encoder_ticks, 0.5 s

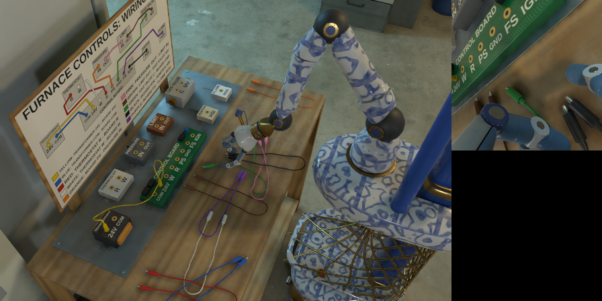R joints 17 39 34 136 6 -38 152, 538 148 886, 70 30 -65, -60 -25 -76, 70, tips 0 28 103, 44 25 147, -44 25 147. Torso joints 538. Base. Camera 127 1029 2071, 26 -58 -77, -91 -41 1
2245,2487,2432,3596,2119,1619,3772,70,0,28,103,44,25,147,-44,25,147,538,0,0,2048

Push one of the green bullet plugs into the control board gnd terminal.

2383,2528,2515,3583,1932,1710,3734,70,0,28,102,43,25,147,-44,25,147,538,0,0,2048
